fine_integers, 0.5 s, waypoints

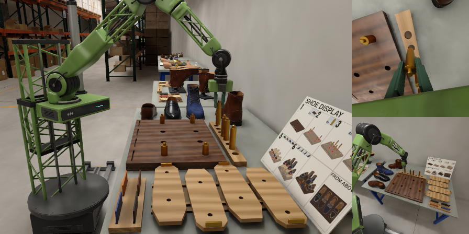R 885 284 134, 0 0 -100, 80 60 0, 24. Base. Camera 1383 -893 467, -51 81 -29, 84 54 1
88547,28403,13392,-14012,-28115,-36,2384,0,0,0

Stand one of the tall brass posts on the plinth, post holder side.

82524,16879,14548,-14010,-28066,24,1577,3,-9,-1
